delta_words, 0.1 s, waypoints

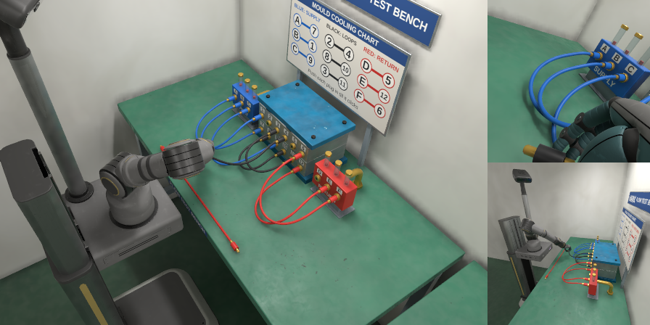R -153 1113 1105, -24 95 19, 39 -8 92, 10, tips 13 27 104, 20 51 105, 5 50 105. Base. Camera 1190, 0 72 69, 100 0 0

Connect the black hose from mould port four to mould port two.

R right 15 up 11 away 8 cw 11 tipleft 2 close 10t501517494i498491497m500491496 B500500500
